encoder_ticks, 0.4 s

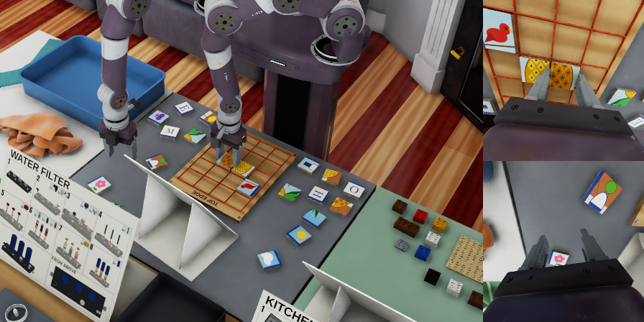R joints 13 60 36 74 0 10 -27, 424 -275 58, 0 0 -100, -25 97 0, 62. L joints -51 63 35 93 0 -11 -130, 235 -27 35, 0 0 -100, -1 -100 0, 50. Torso joints 812. Base. Camera 1396 747 1389, -61 -38 -70, -55 83 3
2197,2731,2459,2889,2045,2160,1738,62,1466,2761,2451,3105,2048,1921,574,50,812,0,0,2048

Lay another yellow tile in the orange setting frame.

2197,2731,2459,2888,2045,2160,1738,62,1468,2764,2451,3102,2048,1922,573,65,812,0,0,2048
